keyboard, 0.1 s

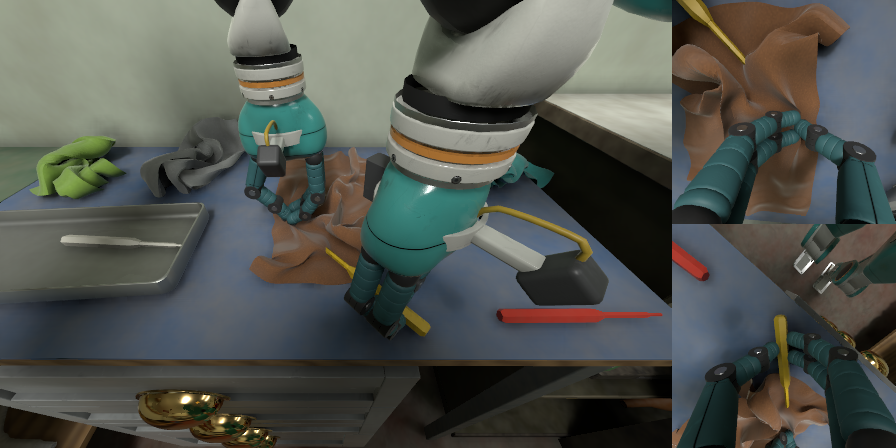R 56 208 116, 0 100 0, -73 0 -68, 7, tips 0 -13 145, 12 10 146, -12 11 146. L -49 211 251, 5 100 1, -100 5 1, 0, tips 0 20 142, 12 9 141, -12 10 140. Base. Head 0 43. Camera 1049, 0 68 73, 100 0 0

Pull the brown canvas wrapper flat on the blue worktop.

R> x7
